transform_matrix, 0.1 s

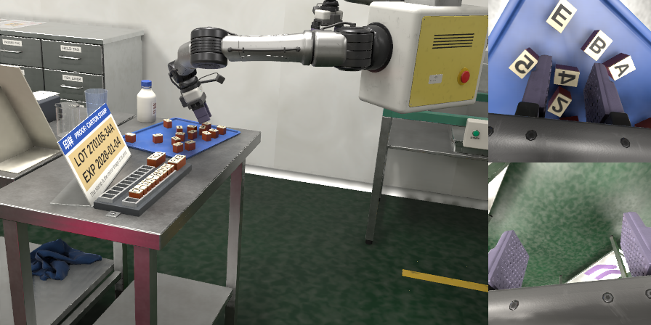R 561 -108 301, 0 0 -100, 0 -100 0, 94. L 518 414 66, -24 -36 -90, -84 55 0, 35. Base. Camera -1077 1242 572, 80 -50 -35, -51 -86 5
right matrix: 1.000 0.000 0.000 0.561 0.000 -1.000 0.000 -0.108 0.000 0.000 -1.000 0.301; gripper: 0.094
left matrix: -0.490 -0.838 -0.241 0.518 -0.754 0.546 -0.364 0.414 0.437 0.003 -0.900 0.066; gripper: 0.035
base: 0.000 0.000 0.000

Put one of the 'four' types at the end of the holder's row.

left matrix: -0.491 -0.837 -0.240 0.517 -0.754 0.547 -0.364 0.413 0.436 0.002 -0.900 0.059
